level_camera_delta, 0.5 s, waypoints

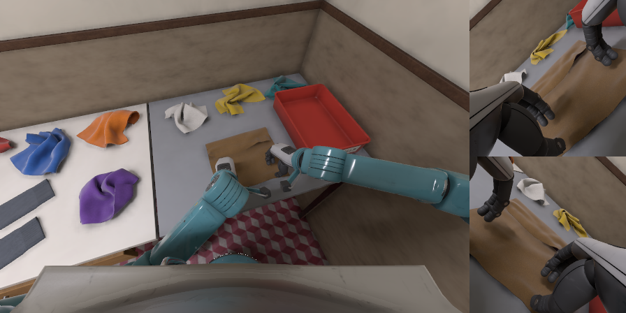R 129 520 290, -7 100 3, -37 -5 93, 32, tips 15 23 124, 21 70 125, 4 71 125. L -17 520 245, 4 100 6, 21 5 -98, 32, tips 15 -24 124, 21 -70 125, 4 -70 125. Base. Head 0 57. Camera 555, 0 84 54, 100 0 0

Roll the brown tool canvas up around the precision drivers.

R498521504498500499501t500500500i500499500m500500500 L499522503500500500501t499500500i500501500m500500500 B500500500
